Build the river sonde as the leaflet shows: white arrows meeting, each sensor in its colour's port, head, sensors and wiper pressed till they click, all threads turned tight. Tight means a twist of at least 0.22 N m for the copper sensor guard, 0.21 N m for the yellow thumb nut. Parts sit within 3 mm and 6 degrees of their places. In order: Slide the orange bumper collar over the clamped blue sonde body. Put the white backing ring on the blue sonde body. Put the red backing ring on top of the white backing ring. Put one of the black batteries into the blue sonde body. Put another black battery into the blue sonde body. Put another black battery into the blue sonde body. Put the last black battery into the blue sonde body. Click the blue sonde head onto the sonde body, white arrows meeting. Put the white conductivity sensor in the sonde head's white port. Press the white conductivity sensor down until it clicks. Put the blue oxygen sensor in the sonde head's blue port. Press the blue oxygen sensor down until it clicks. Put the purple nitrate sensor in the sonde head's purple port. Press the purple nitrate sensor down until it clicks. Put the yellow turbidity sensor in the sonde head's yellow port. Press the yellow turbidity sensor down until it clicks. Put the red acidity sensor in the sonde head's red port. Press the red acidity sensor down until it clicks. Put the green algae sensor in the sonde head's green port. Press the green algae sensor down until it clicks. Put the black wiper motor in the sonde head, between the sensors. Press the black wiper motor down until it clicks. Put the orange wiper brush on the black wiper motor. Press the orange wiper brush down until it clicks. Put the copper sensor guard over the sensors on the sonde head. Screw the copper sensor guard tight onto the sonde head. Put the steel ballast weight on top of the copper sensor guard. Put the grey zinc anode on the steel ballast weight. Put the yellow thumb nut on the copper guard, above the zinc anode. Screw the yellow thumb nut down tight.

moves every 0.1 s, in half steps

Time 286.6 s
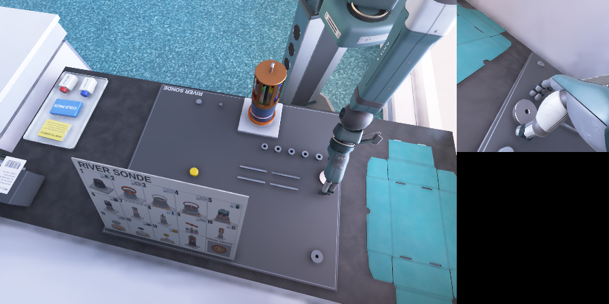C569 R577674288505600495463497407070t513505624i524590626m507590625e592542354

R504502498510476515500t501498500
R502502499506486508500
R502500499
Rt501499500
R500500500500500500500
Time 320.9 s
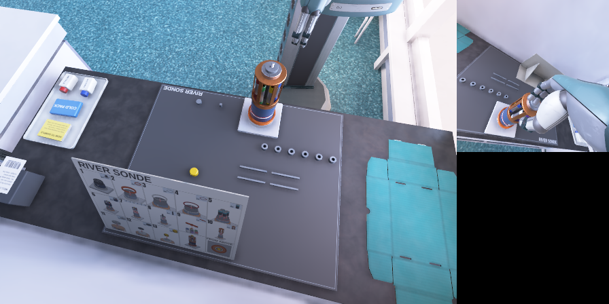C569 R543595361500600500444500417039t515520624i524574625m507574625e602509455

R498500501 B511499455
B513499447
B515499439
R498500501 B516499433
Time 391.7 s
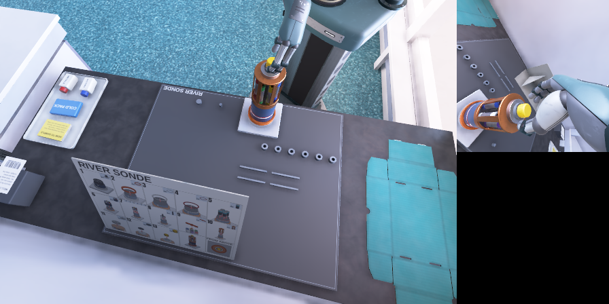C569 R526603350470595505483500401049t515515624i523579626m506579626e584509442

R500522500t500502500i500496500m500496500
R500512500i500498500
Rt500506499i500495499m500494499
Rt500501500i500499500m500499500
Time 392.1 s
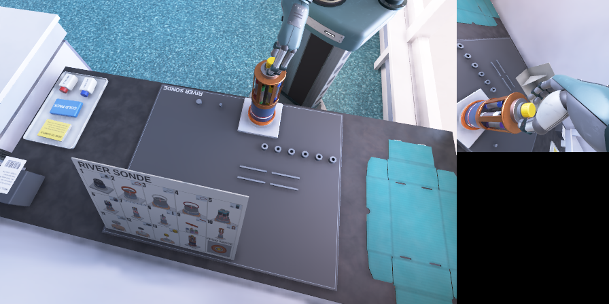C569 R526606350469595505483500401044t515517624i523576625m506576625e583509440

Rt500507499i500496499m500497499
Rt500503500i500496500m500496500
Rt500504500
Rt500503501i500497501m500496501
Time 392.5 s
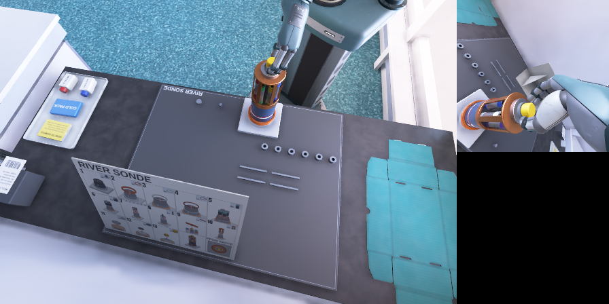C569 R526606350469595505483500401036t515521624i523572625m506573625e583509440

Ri500496500m500496500
Rt500503500i500496500m500495500
Rt500505500i500495500m500495500
Rt500505500i500496500m500495500
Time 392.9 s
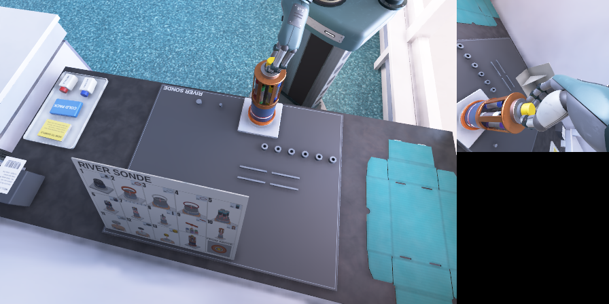C569 R526606350469595505483500401027t515525624i523567625m506567625e583509440

Ri500495500m500495500
Rt500505500i500495500m500495500
Rt500499500i500495500m501500500
R501500502t500510497i500496499m500496498
Rt502521493i499492497m500491496
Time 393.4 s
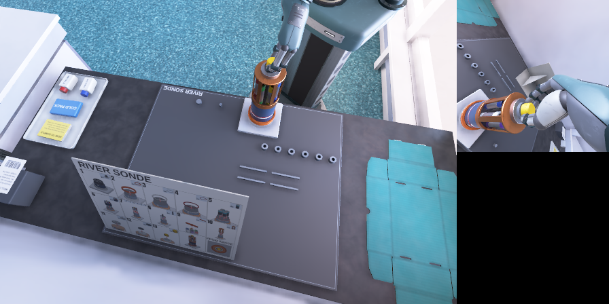C569 R526606350469595505483500401022t515528624i524564626m506565625e583509440

Rt503530489i498487495m499486494
Rt503527490
Rt503527490i498486495m499486494
R499498498500506496500
R497498499497512490500
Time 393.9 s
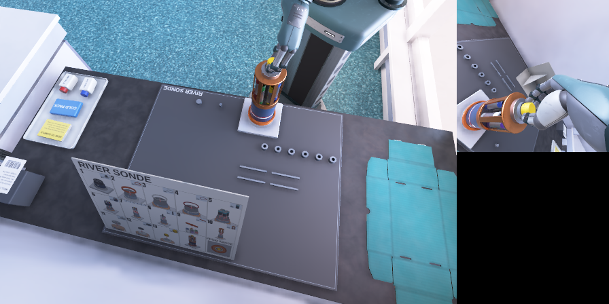C569 R526606350472596506480500402019t515529624i524563625m506563625e583509440

R496498500496518488500
R496498500497520486500
R496498500496522484500
R496498500495522485500
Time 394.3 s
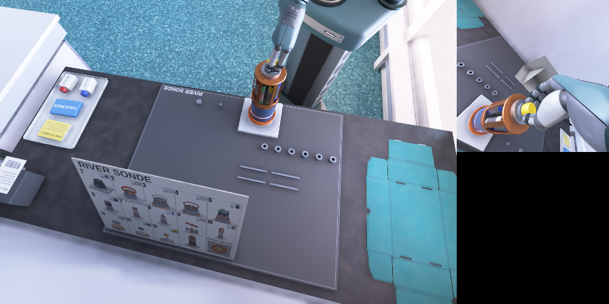C569 R526606350484598506466501406019t512529624i525562625m506563625e582509439

R495498503494522487500t507528490
R495498503494522487500
R495498503493522486500t509528489
R495498503494522487500
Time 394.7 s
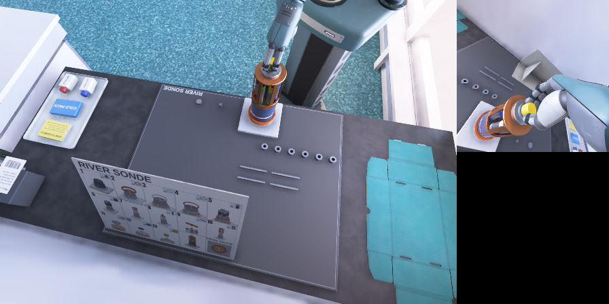C569 R526606350495600503451500413019t512529624i525561625m506564625e582509439

R495498503494520487500
R495498503494516492500
R495500503496510496500
Rt510528489i497489496
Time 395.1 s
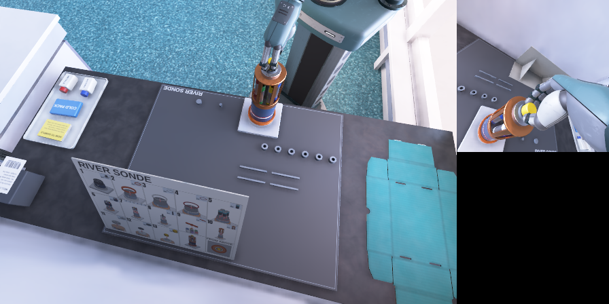C569 R526606350500600500444500417018t512530624i525561625m506564625e582509439

hold
hold
R496498504497510495500
R496498504493520490500t511528489m499485494
R496500504494516492500
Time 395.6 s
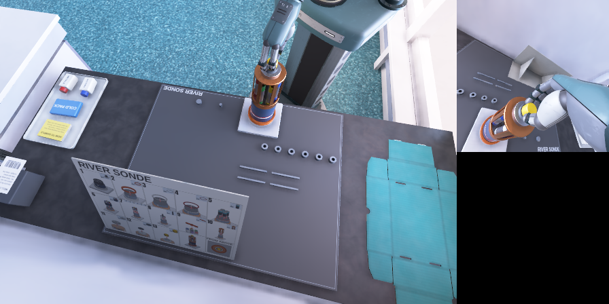C569 R526606350503600497438500421018t512530624i524560625m506564625e582509439

hold
Rt513528489
hold
hold
R496500504497512495500
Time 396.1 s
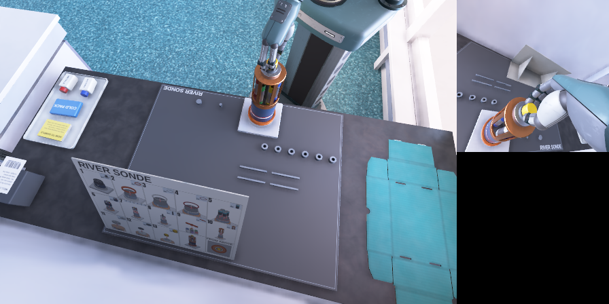C569 R526606350505600496436500423017t513530624i524560625m506564625e582509439

R496500504493520490500
R496498504494514492500
hold
hold
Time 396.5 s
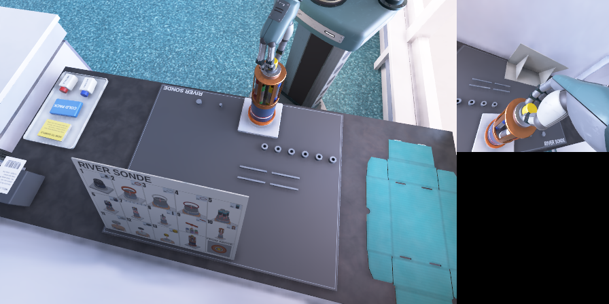C569 R526606350508599492430500428017t514530624i524560624m506565625e583509439

R496500504495512494500t513528489m499484493
R494500505491520491500
R494500505492514493500
hold
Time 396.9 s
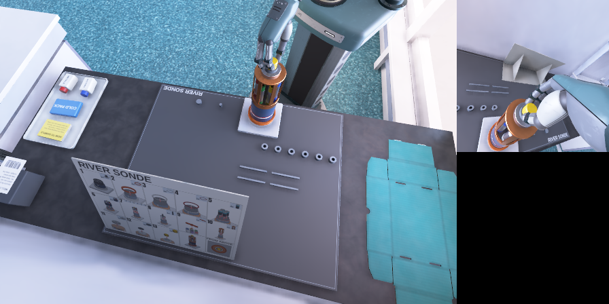C569 R526606350511598486424500434017t514530624i524560625m507565625e583509440

hold
R496500506495512494500
R496500506490520489500
R496500506492516493500
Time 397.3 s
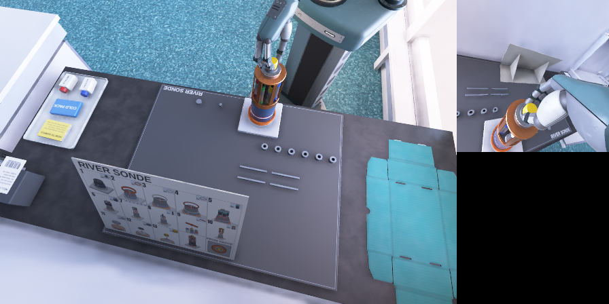C569 R526606350514597481420500441018t514530624i524560625m507565625e583509440

R496500504
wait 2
Rt507515496i499495498m499491497
Rt499500500i500499500m500499500
Rt500498500i500502500m500502500
